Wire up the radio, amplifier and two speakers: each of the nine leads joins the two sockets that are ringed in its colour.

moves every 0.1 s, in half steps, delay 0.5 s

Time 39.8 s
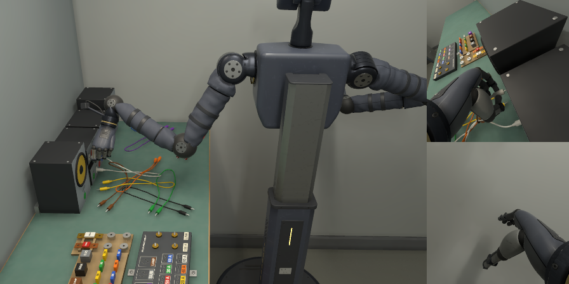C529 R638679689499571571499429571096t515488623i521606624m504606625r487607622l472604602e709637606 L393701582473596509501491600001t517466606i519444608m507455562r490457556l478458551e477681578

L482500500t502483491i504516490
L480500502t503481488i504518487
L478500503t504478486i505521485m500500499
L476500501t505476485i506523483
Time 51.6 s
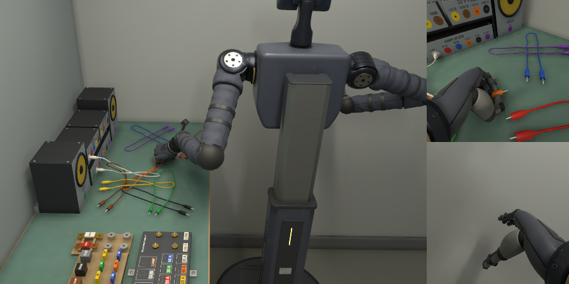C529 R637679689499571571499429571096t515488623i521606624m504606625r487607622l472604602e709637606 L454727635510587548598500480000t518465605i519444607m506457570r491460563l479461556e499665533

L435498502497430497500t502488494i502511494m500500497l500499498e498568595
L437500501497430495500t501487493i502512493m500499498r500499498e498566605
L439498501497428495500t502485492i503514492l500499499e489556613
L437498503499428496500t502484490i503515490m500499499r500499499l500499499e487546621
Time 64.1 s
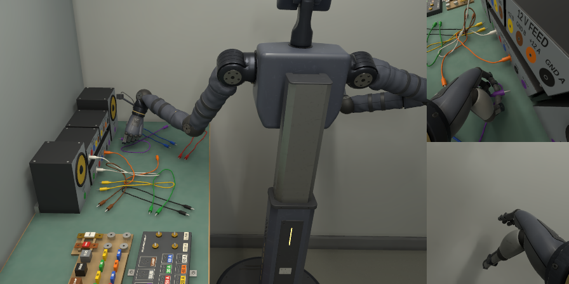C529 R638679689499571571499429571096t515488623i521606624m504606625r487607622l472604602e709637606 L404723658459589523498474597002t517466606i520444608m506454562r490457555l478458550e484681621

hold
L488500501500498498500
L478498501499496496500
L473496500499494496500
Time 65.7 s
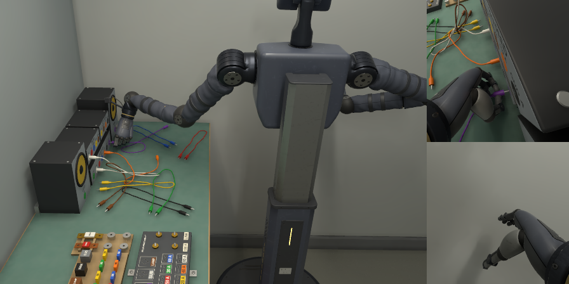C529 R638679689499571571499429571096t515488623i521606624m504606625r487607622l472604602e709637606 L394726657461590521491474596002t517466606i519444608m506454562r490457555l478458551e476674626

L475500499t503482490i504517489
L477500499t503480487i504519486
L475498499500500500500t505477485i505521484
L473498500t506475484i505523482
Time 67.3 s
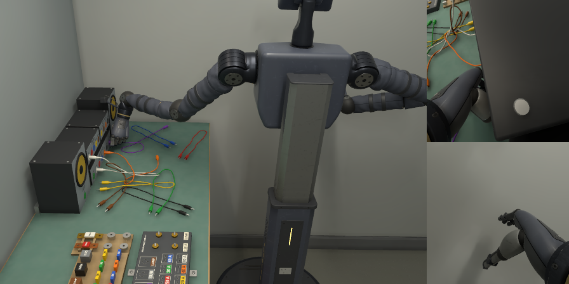C529 R638679689499571571500429571096t515488623i521606624m504606625r487607622l472604602e709637606 L390726658461590520491474596000t514464605i519443608m506455563r490457556l478458551e471670628

L566452484498508500500t502503501i499495500m500500506r501503503l501503503
L589454477496516501500t503502501m500500506r500502506l501502505
L589470465494536501500t503500500m500500506r500501504e562562419
L578486453490556502500m500501505l500500502e554554388
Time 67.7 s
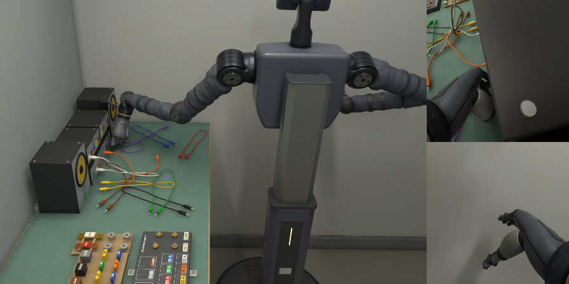C529 R637679689499571571499429571096t515488623i521606624m504606625r487607622l472604602e709637606 L391725657462590520491474596004t514467606i518441608m506455563r490457556l478458551e472671627

L571496448487566505500m500501504r500500502l500500502e551542375
L567500449487568507500m500500502r500500502e550528369
L567500451489570506500m500500501r500500502e546514363
L566498453491568508500r500500502l501500502e531494348
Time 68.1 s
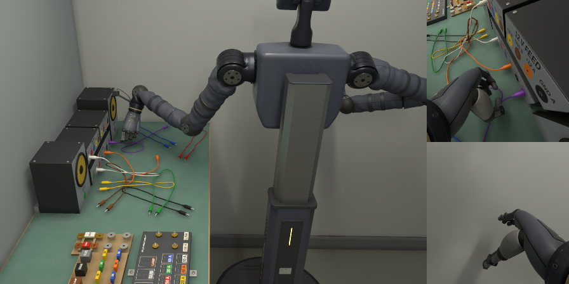C529 R638679689499571571500429571096t515488623i521606624m504606625r487607622l472604602e709637606 L408715652464590524505477597010t516471607i517436608m506456570r490460561l479461555e486684615

L566498453492568510500m500500501r500500502e511468334
L565498451494568509500r500500502e493438326
L565500451496566509500l500500501e500420336
L562504454496564509500e513414360
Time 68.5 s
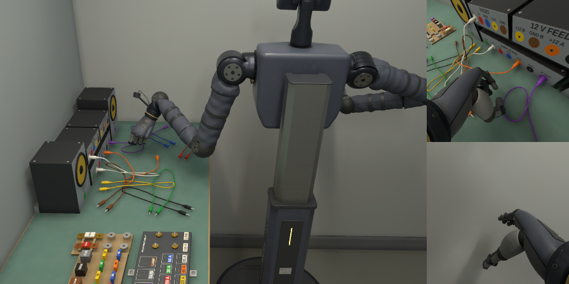C529 R638679689499571571499429571096t515488623i521606624m504606625r487607622l472604602e709637606 L423715641474591531553486583010t517471606i517435608m506457573r490460563l478461557e497691586

L546518468498548509500e508426402
L527530482501528504500e492446442
L510526492500512502500e488470474
hold
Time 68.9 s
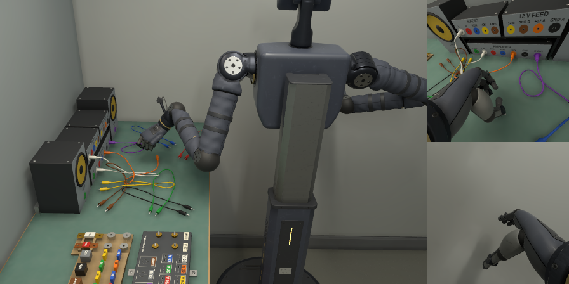C529 R638679688499571571499429571096t515488623i521606624m504606625r487607622l472604602e709637606 L438714631485592537588496547010t517471606i517435608m506457574r490460565l479461559e498679551

hold
hold
hold
hold
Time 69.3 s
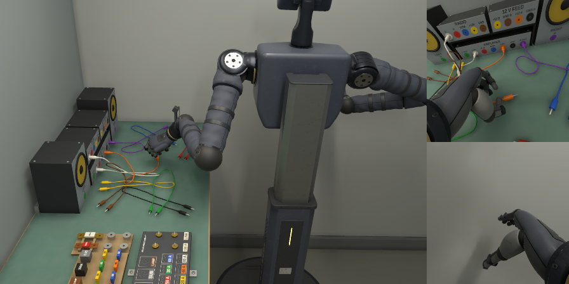C529 R638679689499571571500429571096t515488623i521606624m504606625r487607622l472604602e709637606 L446719626490591539597500524010t517471606i517435608m506457574r490460566l478461560e498667536

L498512509500502500500
L496526517500504500500
L494540520500504500500
L494544522500504500500
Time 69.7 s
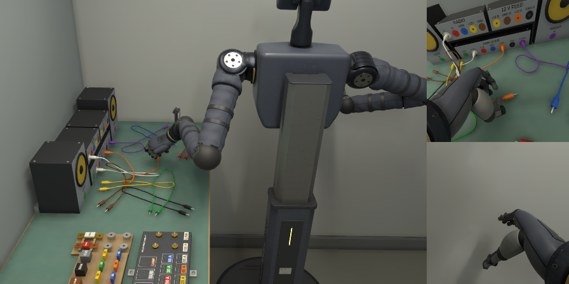C529 R638679688499571571499429571096t515488623i521606624m504606625r487607622l472604602e709637606 L446719626490591539597500524010t517471606i517435608m506457574r490460566l479461560e498667536

L497540515e496514517
L500532508
L498518502
hold
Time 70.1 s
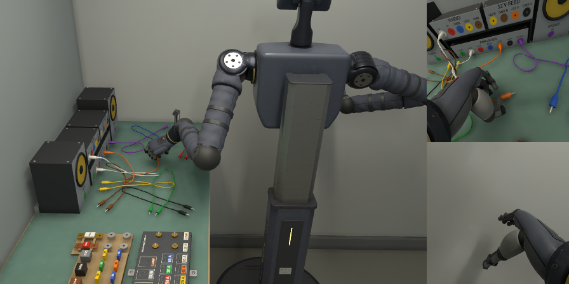C529 R638679689499571571499429571096t515488623i521606624m504606625r487607622l472604602e709637606 L445724629491591540598500521010t517471606i517435608m506457574r490460566l479461560e497670539

hold
hold
Lt501495501i501505500
hold
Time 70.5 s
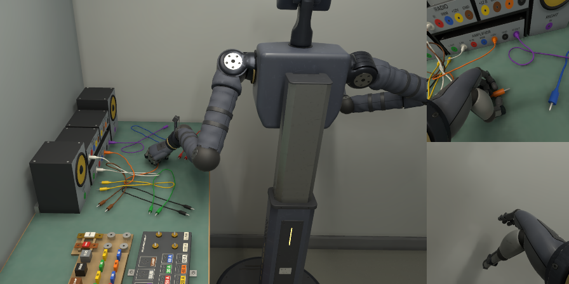C529 R638679688499571571499429571096t515488623i521606624m504606625r487607622l472604602e709637606 L445731632491591540598500520009t517470606i518435608m506457574r490460566l479461560e497672542

Lt500496500i500505500
Lt500497500i501505500
L498504498500500500500i501505500
Lt499500500i500501500
Lt500496497i500505497m500500499r500500499l500500499
Lt501489494i502510493m500500497r500500497l501500497
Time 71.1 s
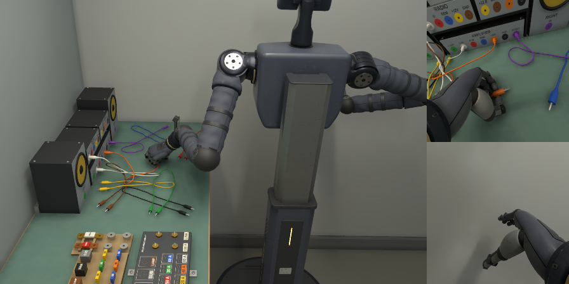C529 R638679688499571571500429571096t515488623i521606624m504606625r487607622l472604602e709637606 L445731632492591540598500520005t518468606i518440608m506457574r490460566l479461560e497672542

Lt502484492i503514491
Lt502486493m500500497r500500497l501499497
L500502500t501484492i502515492m500500497r500500497l501499497
Lm500500497
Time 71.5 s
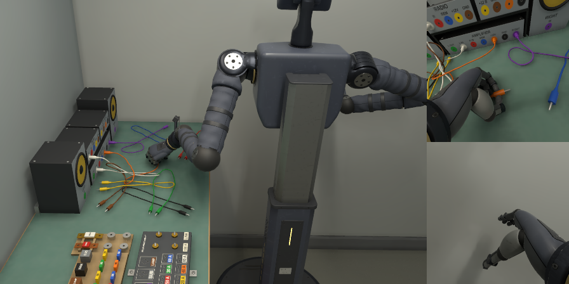C529 R638679688499571571500429571096t515488623i521606624m504606625r487607622l472604602e709637606 L445730632492591540598500520003t518467607i519442608m506457574r490460566l479461560e497672541

L500490500m500500497r500500497l500500498
L500468500m500500497l500500498
L489446506500490498500t502486492i502513492m500500497r500499497l500500498
L475434516500470498500t501491495i501509495m500500497l500499498e482526539
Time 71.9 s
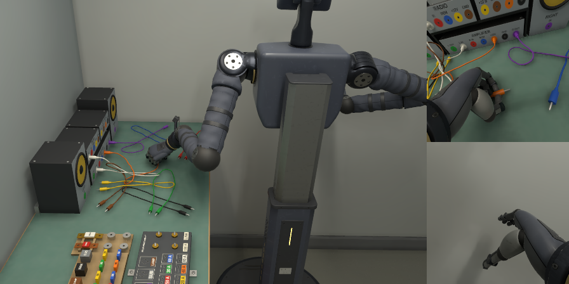C529 R638679689499571571500429571096t515488623i521606624m504606625r487607622l472604602e709637606 L445731632492591540598500520000t518465605i519443607m506457571r490460563l479461556e497672541

L465438526499452496500t501493496i501507496m500500497r500499498e479550576
L458454532497442495500t501491495i501509495m500499498r500499498l500499499e480562609
L450464535497436495500t502489494i502510494l500499499e476558628
L449468538499434494500t502487493i503512493m500499499r499499499e472544637
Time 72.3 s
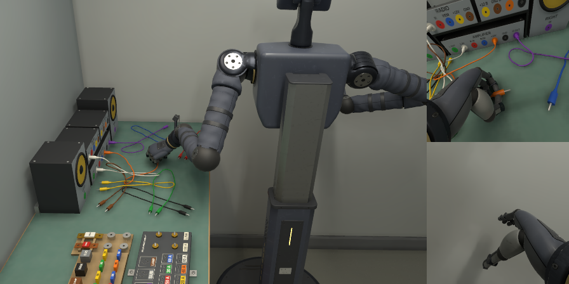C529 R638679689499571571499429571096t515488623i521606624m504606625r487607622l472604602e709637606 L444726632491591540598500521000t518465606i519444608m506457567r490460559l479460553e496672542

L450468535501434494500t502486492i503513492r499499500e468528638
L450468535501434496500t502484491i503515491
L450468533501438496500t502486492i503513492r500499500e498512654
L455470530501444496500t501487493i502511493e532508669
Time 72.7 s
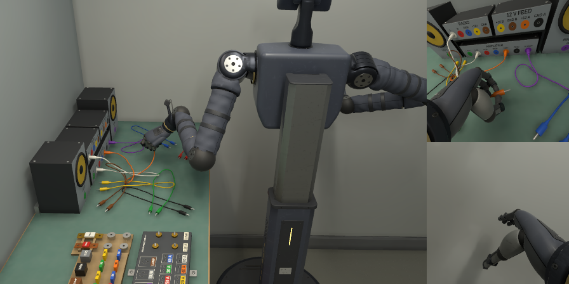C529 R638679688499571571499429571096t515488623i521606624m504606625r487607622l472604602e709637606 L436714637481592534584497555001t518466606i519444608m507456563r490458556l478459551e492683562

L460474531501446496500t501490495i502509495e534490667
L451476531502446498500t502488493i501511493e504462653
L443478529502448498500t503486492i498512492e477442630
L441488519500466498500t504485491i502514491e470446588
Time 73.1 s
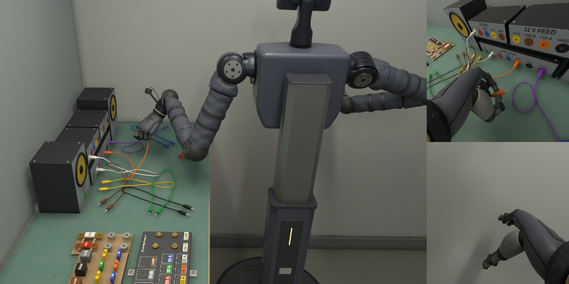C529 R638679688499571571499429571096t515488623i521606624m504606625r487607622l472604602e709637606 L424707644470593522547494588001t518465606i519444608m507455563r490457556l478458551e487688594

L446500507500484500500t503484491e476462550
L469502500e488482521
hold
Lt503486492i503513492
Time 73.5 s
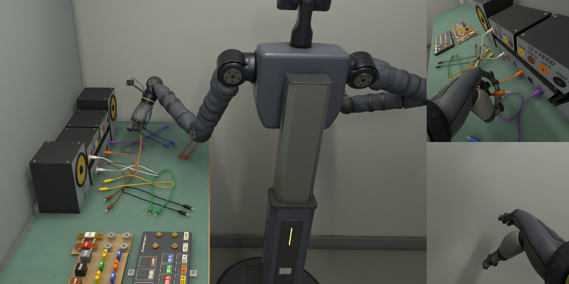C529 R638679689499571571500429571096t515488623i521606624m504606625r487607622l472604602e709637606 L414702650467594511508491599001t517465606i519444607m507455563r490457556l478458551e489681626

Lt502490495i502509495
Lt501493497i501506497
Lt501493497
L496500499
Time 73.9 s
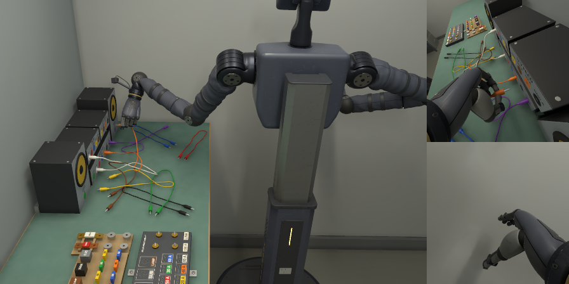C529 R637679689499571571499429571096t515488623i521606624m504606625r487607622l472604602e709637606 L405701652467594507496491600001t518465606i519444607m507455563r490457556l478458551e485676633

L484500499500502498500e492488512
L467498501501502496500e483476524
L457498501501502494500e477468527
L459500501501502494500e477468525
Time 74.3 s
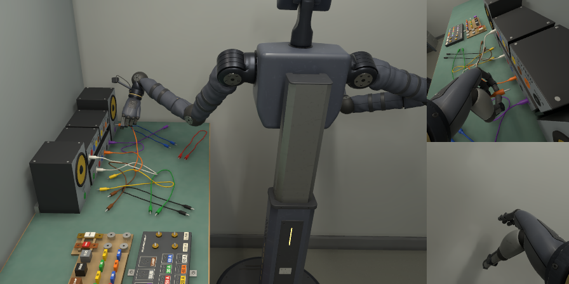C529 R638679689499571571499429571096t515488623i521606624m504606625r487607622l472604602e709637606 L405701652467594507496491600001t518465606i519444607m507455563r490457556l478458551e486676633

L471500500499502496500e483476516
L486500501
L492498500
L494498499
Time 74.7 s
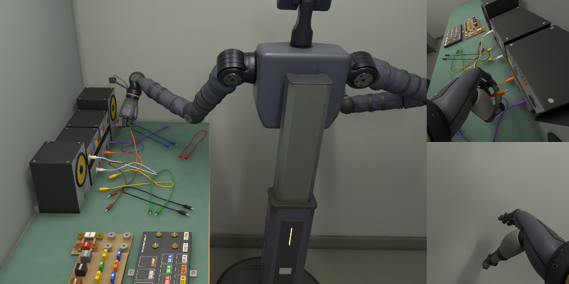C529 R638679688499571571500429571096t515488623i521606624m504606625r487607622l472604602e709637606 L401701652468594507497491600001t518466606i519443608m507455563r490457556l478458551e484673635

Lt502492496i501507496
Lt503490495i502509495
Lt503489494i502511494
Lt503487493i502512493
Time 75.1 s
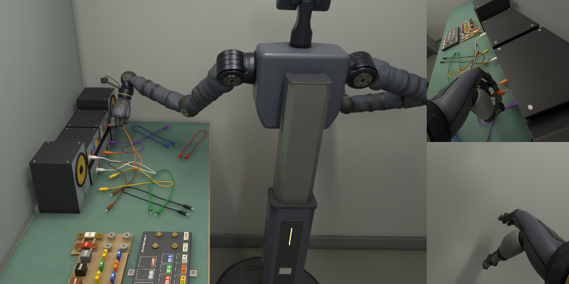C529 R637679689499571571499429571096t515488623i521606624m504606625r487607622l472604602e709637606 L395701652472596508498492600001t518466606i519443608m507455563r490457556l478458551e480668639

Lt503486492i503513492
L498500500t504484491i502515490
L502498502i500516489
L508498500t503486493i502513492
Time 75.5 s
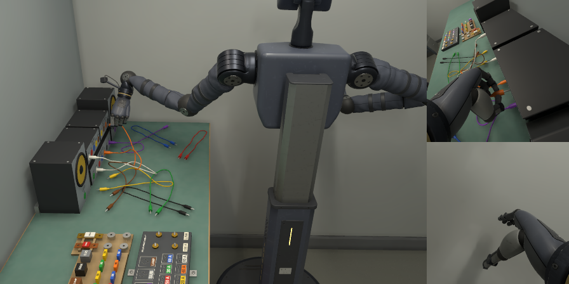C529 R638679689499571571500429571096t515488623i521606624m504606625r487607622l472604602e709637606 L395701652471595508498491600001t517465606i519443608m507455563r490457556l478458551e479668639

L506496499t503487493
Lt502491496i502509496m500499499r500499499
L498496500t502494497i501506497
L494500501
